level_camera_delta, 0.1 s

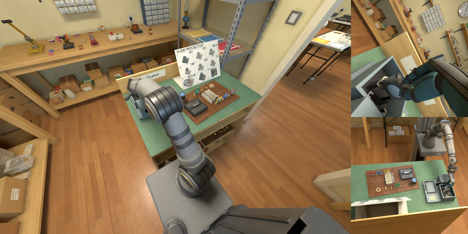R -241 507 611, 12 93 34, -53 -23 82, 5, tips 13 31 105, 19 49 106, 6 48 106. Base. Camera 641, 0 79 62, 100 0 0

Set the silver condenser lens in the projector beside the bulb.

R501504502500500501495t501508497i500497499m500496498 B500500500
